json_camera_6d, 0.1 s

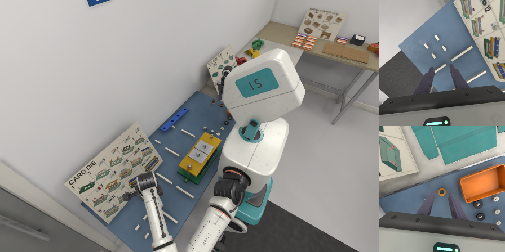R 248 -190 1463, -1 66 75, 49 66 -57, 44. L -154 366 866, -2 66 75, -49 -66 57, 50. Base. Camera 1896, 2 -66 -75
{"right": {"position": [0.248, -0.190, 1.463], "rotation": [0.872, -0.358, 0.333, 0.489, 0.656, -0.575], "gripper": 0.044}, "left": {"position": [-0.154, 0.366, 0.866], "rotation": [-0.873, 0.354, -0.335, -0.487, -0.661, 0.571], "gripper": 0.050}, "base": [0.000, 0.000, 0.000]}

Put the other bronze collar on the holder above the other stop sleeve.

{"right": {"position": [0.249, -0.175, 1.481], "rotation": [0.876, -0.353, 0.330, 0.483, 0.660, -0.576], "gripper": 0.044}, "left": {"position": [-0.154, 0.366, 0.866], "rotation": [-0.873, 0.354, -0.336, -0.487, -0.661, 0.571], "gripper": 0.050}, "base": [0.000, 0.000, 0.000]}
